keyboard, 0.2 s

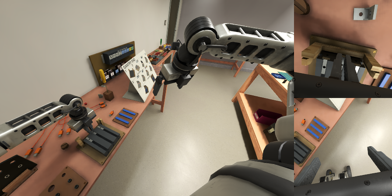R 88 231 334, -15 93 34, 91 0 40, 110. L -315 485 301, 0 100 0, 44 0 90, 7. Base. Camera 542, 0 64 77, 100 0 0

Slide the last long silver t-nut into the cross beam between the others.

L> z16
